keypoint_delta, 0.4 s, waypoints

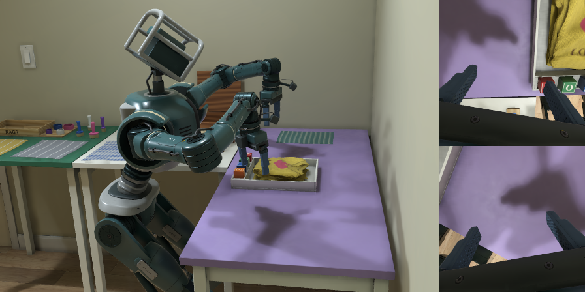R 83 561 1526, 10 99 8, 55 1 -84, 98. L 181 540 1990, 0 100 1, -46 1 -89, 99. Base. Camera 1497, -1 31 95, 100 5 0

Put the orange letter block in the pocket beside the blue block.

R500500501493500508508500489 L532496549493500497506500501 B500500500
